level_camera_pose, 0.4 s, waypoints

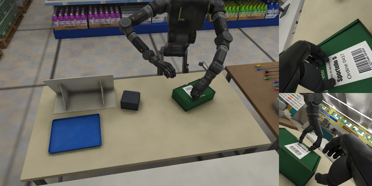R 242 908 1085, 46 76 -45, 54 -65 -54, 50, tips 15 14 125, 21 79 126, 4 79 125, -12 80 122, -27 82 110. L 411 970 966, 0 100 0, 81 0 58, 41, tips 15 -18 125, 21 -74 125, 4 -75 125, -13 -76 122, -27 -77 109. Base. Camera 1843, 2 71 71, 100 -2 0
R561727521546576455554435446050t500500500i500500500m500500500r500500500l500500500 L603742492500600500581500558041t500500500i500500500m500500500r500500500l500500500 B500500500

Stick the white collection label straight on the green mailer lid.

R560727521t500501500 L606736496500600500579500562041t500499499i499499500
